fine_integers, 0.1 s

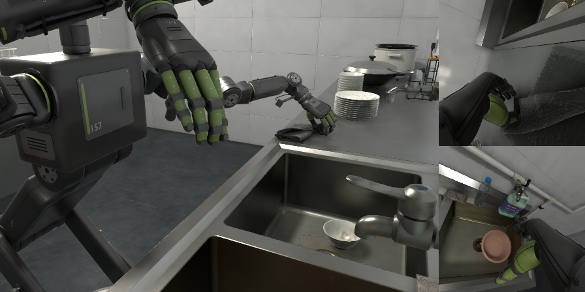R 459 -208 1109, 0 0 -100, 91 -42 0, 96, tips 15 -12 123, 21 106 124, 4 106 125, -13 107 122, -28 104 102. L 467 739 817, 26 33 -91, -87 49 -6, 30, tips 13 -25 124, 21 -70 125, 4 -70 125, -12 -71 122, -28 -72 109. Camera 702 -600 1248, -43 83 -35, 89 45 -1
45946,-20780,110895,-26506,-16855,-57,9600,1495,-1202,12307,2111,10564,12424,395,10632,12533,-1254,10667,12163,-2815,10435,10223,46658,73882,81734,-13891,23493,2244,2992,1291,-2471,12390,2067,-6962,12550,400,-6963,12545,-1243,-7052,12186,-2792,-7228,10915

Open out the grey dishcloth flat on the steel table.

45975,-20759,110885,-26505,-16849,-52,9600,1492,-1200,12307,2112,10562,12425,393,10631,12533,-1256,10666,12164,-2816,10434,10224,46554,73883,81384,-13924,23539,2209,2294,1544,-2819,12489,2067,-6462,12550,400,-6463,12545,-1243,-6452,12186,-2792,-6728,10915
